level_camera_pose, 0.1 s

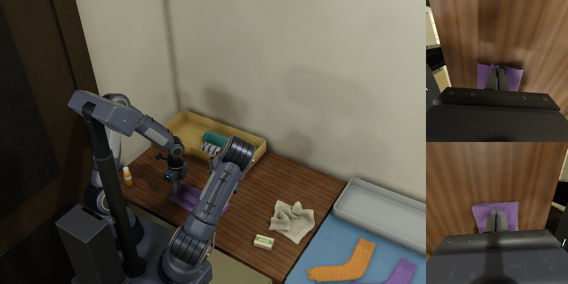R -46 1348 1248, -5 100 -8, -57 -10 -82, 3. L -226 1350 1367, -6 99 -9, 57 11 82, 4. Base. Camera 1376, -3 63 78, 100 5 0
R488837562495600492443490418003 L443837592494599491557511582004 B500500500

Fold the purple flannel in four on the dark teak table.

R489835563494599491443489419000 L444835593493599490557512582003
